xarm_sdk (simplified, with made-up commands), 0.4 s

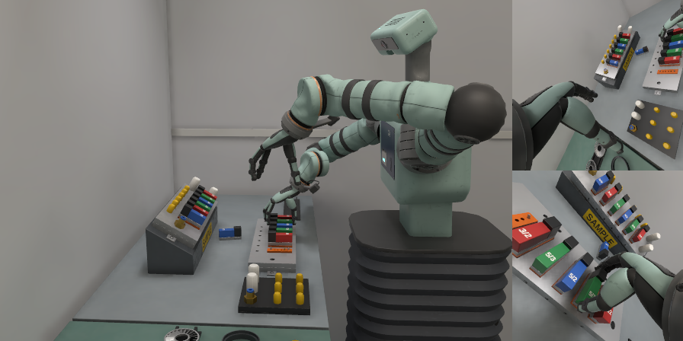R 367 -122 60, -1 -2 -100, 100 -2 -1, 62, tips 12 3 105, 18 78 106, 4 78 105. L 372 297 298, 0 0 -100, -88 48 0, 81, tips 13 10 103, 18 -89 104, 3 -90 105. Base. Camera 344 1320 549, 7 -97 -22, -100 -7 0
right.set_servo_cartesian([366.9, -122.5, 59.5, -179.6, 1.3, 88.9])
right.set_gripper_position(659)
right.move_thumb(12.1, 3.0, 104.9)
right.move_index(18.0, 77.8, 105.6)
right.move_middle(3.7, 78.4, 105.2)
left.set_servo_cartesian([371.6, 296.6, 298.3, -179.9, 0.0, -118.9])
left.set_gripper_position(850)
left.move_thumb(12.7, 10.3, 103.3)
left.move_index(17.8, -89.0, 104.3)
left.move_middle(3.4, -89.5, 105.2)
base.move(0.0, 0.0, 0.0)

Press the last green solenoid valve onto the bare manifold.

right.set_servo_cartesian([366.5, -122.5, 63.1, -179.6, 1.4, 88.9])
right.set_gripper_position(723)
right.move_thumb(12.1, -1.0, 104.8)
right.move_index(18.1, 79.6, 105.4)
right.move_middle(3.7, 81.8, 105.3)
left.set_servo_cartesian([370.5, 296.9, 298.3, -180.0, 0.0, -118.9])
base.move(0.0, -0.1, 0.0)
